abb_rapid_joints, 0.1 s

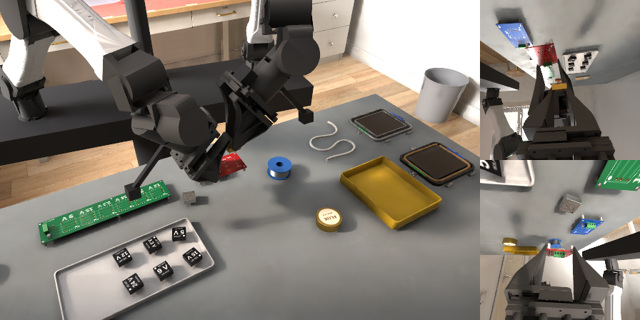R joints 34 46 68 49 47 -59, 432 53 76, -19 68 -70, -98 -20 7, 49. L joints 14 20 95 41 45 -57, 451 102 148, 11 -76 -64, 99 14 0, 24. Camera 950 -59 541, -73 25 -64, 33 94 0
T_ROB_R: MoveAbsJ [33.7,46.4,67.6,48.6,47.4,-59.2], vmax, fine, tool0;
T_ROB_R: g_MoveTo 49.1;
T_ROB_L: MoveAbsJ [14.5,20.3,94.6,40.7,44.9,-57.4], vmax, fine, tool0;
T_ROB_L: g_MoveTo 23.8;

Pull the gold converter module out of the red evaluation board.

T_ROB_R: g_MoveTo 39.1;
T_ROB_L: MoveAbsJ [14.5,20.2,96.9,38.6,45.0,-57.4], vmax, fine, tool0;
T_ROB_L: g_MoveTo 13.8;
